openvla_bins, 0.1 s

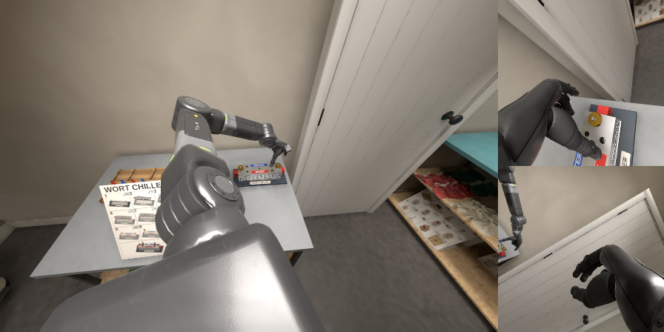R 462 29 139, 15 7 99, -41 -91 13, 14, tips 15 32 124, 24 61 126, 6 61 125, -10 40 66, -21 39 60. L 153 -34 855, 0 71 71, -71 50 -50, 71, tips 15 11 123, 16 -105 124, 6 -44 78, -10 -40 66, -22 -39 59. Base. Head 67 44. Camera 702, 0 -71 -70

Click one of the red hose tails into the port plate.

128 128 128 128 128 128 37 128 128 128 128 128 128 128 128 128 128 128 128 128 128 128 128 128 128 128 128 128 190 128 128 128 128 128 128 128 128 128 128 128 128 128 128 128 128 128 128 128 128
